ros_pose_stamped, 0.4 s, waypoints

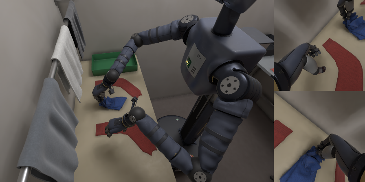R 620 -101 865, 0 1 -100, 100 5 0, 0, tips 15 41 125, 22 53 127, 3 50 126, -12 47 122, -28 49 109. L 516 150 914, 0 0 -100, -98 21 0, 52, tips 15 -13 124, 21 -80 125, 4 -80 125, -13 -81 122, -27 -82 109. Base. Camera 463 497 1636, -9 -64 -76, -99 14 0
right_pose: {position: {x: 0.6197, y: -0.1010, z: 0.8653}, orientation: {x: -0.688, y: -0.726, z: -0.004, w: 0.000}}
right_gripper: {position: 0.0000}
right_thumb: {thumb_x: 0.0149, thumb_y: 0.0411, thumb_z: 0.1248}
right_index: {index_x: 0.0222, index_y: 0.0535, index_z: 0.1266}
right_middle: {middle_x: 0.0030, middle_y: 0.0505, middle_z: 0.1256}
right_ring: {ring_x: -0.0122, ring_y: 0.0473, ring_z: 0.1218}
right_little: {little_x: -0.0279, little_y: 0.0491, little_z: 0.1095}
left_pose: {position: {x: 0.5155, y: 0.1505, z: 0.9137}, orientation: {x: 0.629, y: -0.778, z: 0.002, w: 0.001}}
left_gripper: {position: 0.0518}
left_thumb: {thumb_x: 0.0152, thumb_y: -0.0134, thumb_z: 0.1244}
left_index: {index_x: 0.0210, index_y: -0.0805, index_z: 0.1255}
left_middle: {middle_x: 0.0037, middle_y: -0.0800, middle_z: 0.1253}
left_ring: {ring_x: -0.0126, ring_y: -0.0806, ring_z: 0.1220}
left_little: {little_x: -0.0274, little_y: -0.0824, little_z: 0.1089}
base: {forward: 0.0000, left: 0.0000, turn_left: 0.000}

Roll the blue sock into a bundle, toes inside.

right_pose: {position: {x: 0.5874, y: -0.1021, z: 0.8870}, orientation: {x: -0.687, y: -0.726, z: -0.002, w: 0.002}}
right_thumb: {thumb_x: 0.0196, thumb_y: 0.0793, thumb_z: 0.1037}
right_index: {index_x: 0.0184, index_y: 0.0285, index_z: 0.1143}
right_middle: {middle_x: 0.0046, middle_y: 0.0404, middle_z: 0.1201}
right_ring: {ring_x: -0.0122, ring_y: 0.0481, ring_z: 0.1218}
right_little: {little_x: -0.0278, little_y: 0.0490, little_z: 0.1095}
left_pose: {position: {x: 0.5154, y: 0.1504, z: 0.9139}, orientation: {x: 0.629, y: -0.778, z: 0.002, w: 0.001}}
left_thumb: {thumb_x: 0.0153, thumb_y: -0.0137, thumb_z: 0.1243}
left_index: {index_x: 0.0210, index_y: -0.0806, index_z: 0.1255}
left_middle: {middle_x: 0.0038, middle_y: -0.0801, middle_z: 0.1253}
left_ring: {ring_x: -0.0127, ring_y: -0.0808, ring_z: 0.1220}
left_little: {little_x: -0.0272, little_y: -0.0817, little_z: 0.1087}
